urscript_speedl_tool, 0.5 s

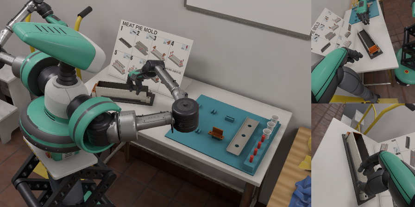R -80 999 1329, -5 100 4, -67 -7 74, 20, tips 15 29 124, 24 64 125, 6 64 125, -10 40 66, -22 39 59. L -457 876 1540, -5 97 -24, -98 0 21, 96, tips 15 12 123, 21 -106 124, 4 -106 125, -13 -107 122, -28 -104 102. Base. Camera 1105, 1 63 78, 100 -2 0

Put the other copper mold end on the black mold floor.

speedl(in_tool([-0.081, -0.220, -0.014, 0.02, -0.02, 0.73]), a=5) # right
rq_move(203) # right
set_thumb([0.000, 0.000, 0.000]) # right
set_index([0.000, 0.000, 0.000]) # right
set_middle([0.000, 0.000, 0.000]) # right
set_ring([0.000, 0.000, 0.000]) # right
set_little([0.000, 0.000, 0.000]) # right
speedl(in_tool([0.000, 0.000, 0.000, 0.00, 0.00, 0.00]), a=5) # left
rq_move(0) # left
set_thumb([0.000, 0.000, 0.000]) # left
set_index([0.000, 0.000, 0.000]) # left
set_middle([0.000, 0.000, 0.000]) # left
set_ring([0.000, 0.000, 0.000]) # left
set_little([0.000, 0.000, 0.000]) # left
set_base([0.000, 0.000, 0.000])
